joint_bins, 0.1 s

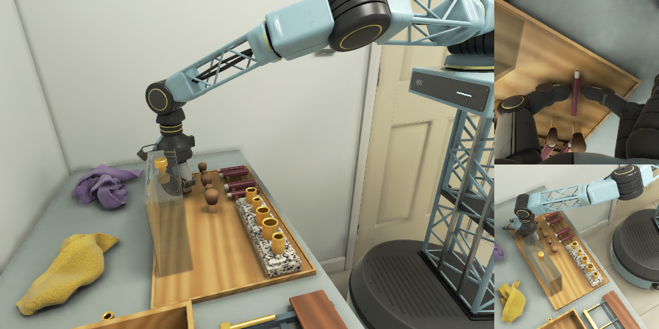R joints -33 83 -58 61 64 63 30, 926 105 14, 5 -7 -100, 65 -76 8, 21, tips 0 -23 158, 30 125 157, 0 21 160, -30 123 159. Torso joints 573. Base. Camera 697 876 417, 2 -92 -40, -100 -1 -4

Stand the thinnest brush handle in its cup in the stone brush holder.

128 128 128 127 128 128 128 29 128 131 128 128 128 128 128 126 128 128 127 128 128 128 128 128
